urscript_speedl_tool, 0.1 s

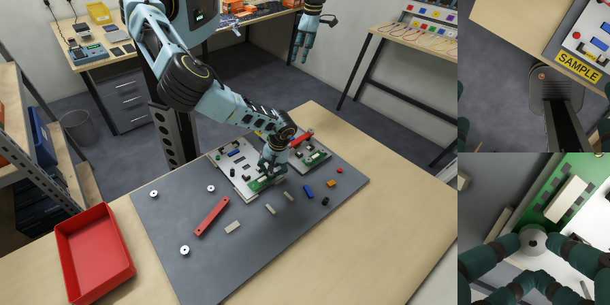R 152 654 504, 2 100 8, -94 -1 34, 17, tips 18 -17 130, 19 16 131, -19 5 130, -19 -5 130. L 283 402 878, 0 100 0, -42 0 -91, 112, tips 19 66 131, 19 -66 131, -19 -66 131, -19 66 131. Base. Camera 716, -1 75 66, 100 1 0

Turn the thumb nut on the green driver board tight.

speedl(in_tool([0.000, 0.000, 0.000, 0.02, -0.01, 0.37]), a=5) # right
rq_move(249) # right
set_thumb([0.000, 0.000, 0.000]) # right
set_index([0.000, -0.014, -0.010]) # right
set_middle([0.000, 0.000, 0.000]) # right
set_ring([0.000, 0.000, 0.000]) # right
speedl(in_tool([0.000, 0.000, 0.000, 0.00, 0.00, 0.00]), a=5) # left
rq_move(0) # left
set_thumb([0.000, 0.000, 0.000]) # left
set_index([0.000, 0.000, 0.000]) # left
set_middle([0.000, 0.000, 0.000]) # left
set_ring([0.000, 0.000, 0.000]) # left
set_base([0.000, 0.000, 0.00])
